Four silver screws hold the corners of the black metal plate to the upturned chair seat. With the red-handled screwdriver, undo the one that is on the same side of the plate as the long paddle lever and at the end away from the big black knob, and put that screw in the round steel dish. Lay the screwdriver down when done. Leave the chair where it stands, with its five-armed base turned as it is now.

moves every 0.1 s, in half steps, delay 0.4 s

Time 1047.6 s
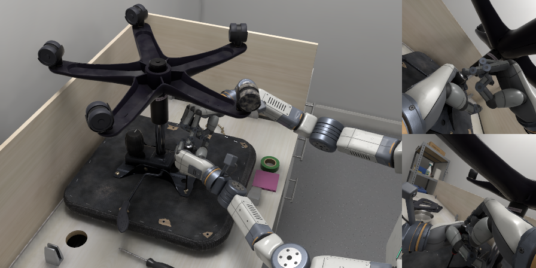C539 R500697482456570443432433470000t521544580i517550625m506544574r490540566l478539560e595702501 L497705497488494599599510513021t515500625i519466566m505461569r490461606l474448607e556706393

L489504495502468500500
hold
Ri499503500
hold
Li500502503m500501501
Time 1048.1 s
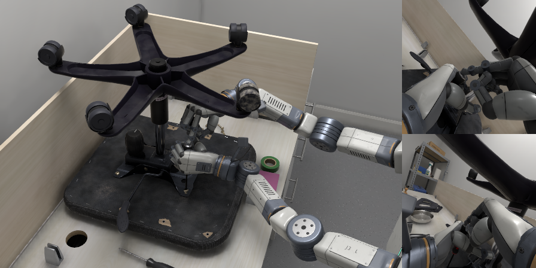C539 R500697482456570443432433470000t521544580i517549625m506544574r490540566l478539560e595702501 L489705495439495579579510561021t515500625i519466565m505461569r490461606l474448607e569704415

Ri499504500 Lm500501505
Li500501504
Ri499504501 Lt500501500i500501504m500500506
Ri499505501 Lt500501500i500502503m500501502
Ri499506501 L500500500500500500500t500499500i500501504m500502500
Lt500499500i501499503
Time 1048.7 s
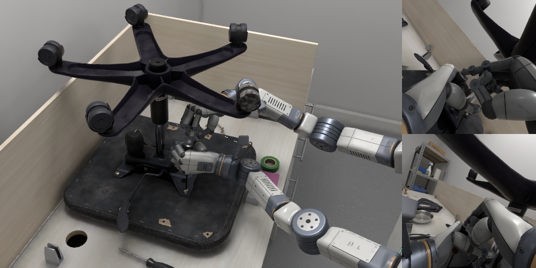C539 R500697482456570443432433470000t521544580i517549625m506544574r490540566l478539560e595702501 L489705494438495579578509562020t515500625i519467568m505462572r490461606l474448607e570704416

Li501498502
Li501498501m500501500
hold
Li500499500
hold
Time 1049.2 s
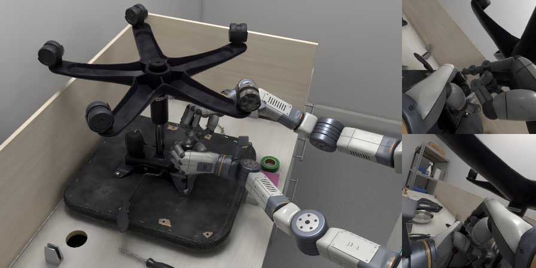C539 R500697482456570443432433470000t521544580i517550625m506544574r490540566l478539560e595702501 L489705494439495579578509561019t515500625i520467574m505464574r490461606l474448607e570704415

hold
L507498506500518500500
L513498507500536500500e448512428
L519498505502554500500e442506408
L527498509502568500500
Ri499503500 L526500504500562500500
L518500500498544500500
L513500499500532500500
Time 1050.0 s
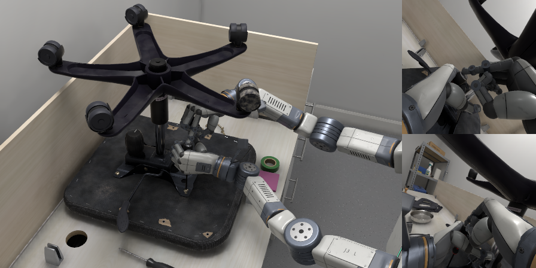C539 R500697482456570443432433470000t521544580i517551626m506544574r490540566l478539560e595702501 L492705496454495589588509546019t515500625i520466574m505465574r490461606l474448607e561705403

Ri499503500 L511500498500528500500e496502485
L509504498498524500500t500501500i500499500e497500489
Ri499502500
Lt500500499
Ri500501500 Lt500499500i500501500
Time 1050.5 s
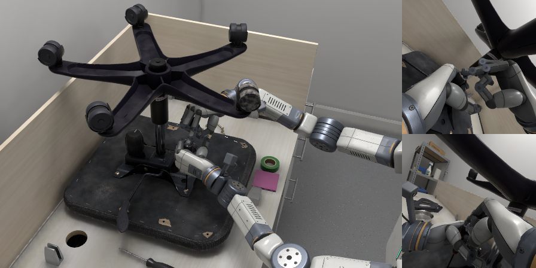C539 R500697482456570443432433470000t521544580i517551625m506544574r490540566l478539560e595702501 L499705497497494600600509503019t515500625i520466574m505465574r490461606l474448607e556706392

Li500501500
Lt500501500
hold
L500500502t500500499
Lt500499500
R498502500i499503500 L500500502
Ri499503500
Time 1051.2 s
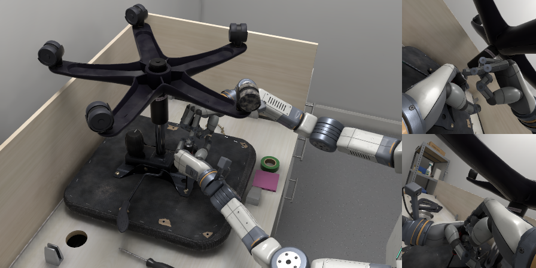C539 R500697482456570443432433470000t521544580i517550625m506544574r490540566l478539560e595702501 L500705497505495600599509495019t515500625i520466574m505465574r490461606l474448607e556706391

Lt500501500
R500502500 Lt500501500i500498497m500499495
Lm500500494
Ri499504500 Li500498497
Lt500499500i500498497m500499495
Lt500501500i500498497m501499496
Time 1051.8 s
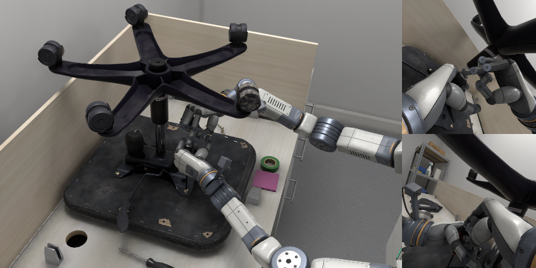C539 R500697482456570443432433470000t521544580i517550625m506544574r490540566l478539560e595702501 L500705497505495600599509495019t515500624i520466574m505465574r490461606l474448607e556706391

Lt499500500i500498497m501498497
Lt500499500i500498497m501497497
Lt500499500i501498497m500497499
Li501498497m499496499
Lt500502500i501498497
R500502500 Lm499496500
Lt500499500i500498497m499496499
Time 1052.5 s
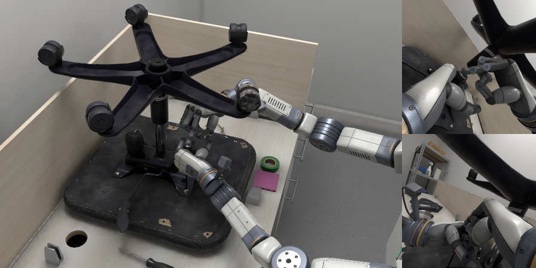C539 R500697482456570443432433470000t521544580i517551625m506544574r490540566l478539560e595702501 L500705497505495600599509495023t515500624i520461567m506462565r490461606l474448607e556706391

Lt500499500
Ri500501500 Li499498497m500497498
L496498499502492500500
L492498500502480500500
L489500502500472500500e505502514
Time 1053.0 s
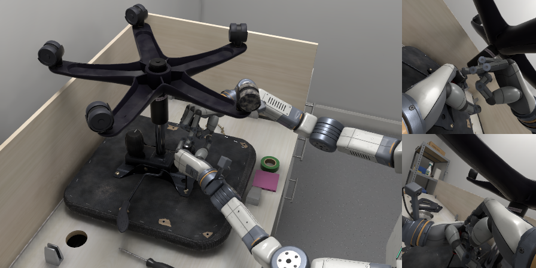C539 R500697482456570443432433470000t521544580i517551625m506544574r490540566l478539560e595702501 L500705497505495600599509495025t515500625i521460565m505460566r490461606l474448607e556706391

L485500501500464502500e508500527
L478500499500446502500
L472502495500434500500
L477502494499440498500
Ri499502500 L481502493498452500500
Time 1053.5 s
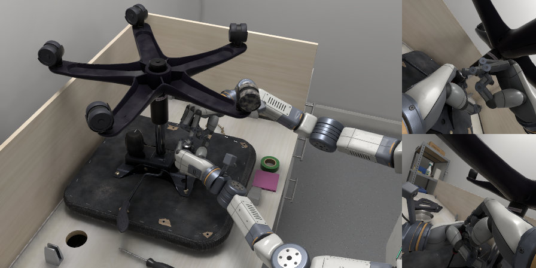C539 R500697482456570443432433470000t521544580i517551625m506544574r490540566l478539560e595702501 L498705497489494599599509512025t515500625i520460565m505460565r490461606l474448607e556706393

Ri499502500 L487502495500464500500
L495502497500480500500
Ri499503500
hold
hold
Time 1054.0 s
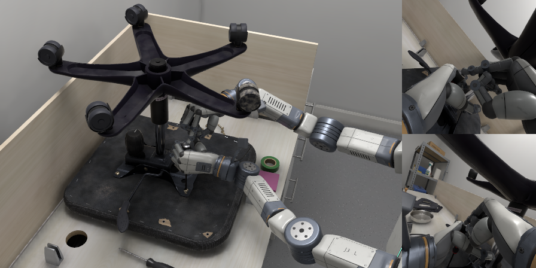C539 R500697482456570443432433470000t521544580i517550625m506544574r490540566l478539560e595702501 L490705495441495580580509559025t515500625i520460565m505460565r490461606l474448607e568704414

Ri499504500 Lt500503500i500502503m500501506
Lt500501500m500499507
Lt500499500i500501504m500499508
Ri499504501 Lt500498500i500501504m501499507
Ri499505501 Lt500503499i500502503m501501504
Lt500503500i500503502m500504501
